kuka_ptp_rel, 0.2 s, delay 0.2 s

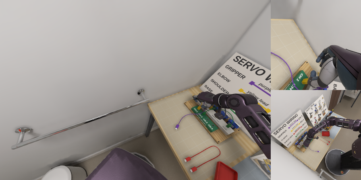R joints 63 28 -69 83 74 -56 -33, 569 -19 937, 20 -4 -98, 26 97 1, 15, tips 14 20 91, 14 58 92, 5 37 63, -8 34 55, -18 33 50. Torso joints 714. Base. Camera 108 49 1430, 46 43 -78, 67 -74 0

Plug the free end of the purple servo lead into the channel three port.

PTP_REL {A1 -2.42, A2 -0.69, A3 0.56, A4 -2.96, A5 6.65, A6 -3.66, A7 -3.82}
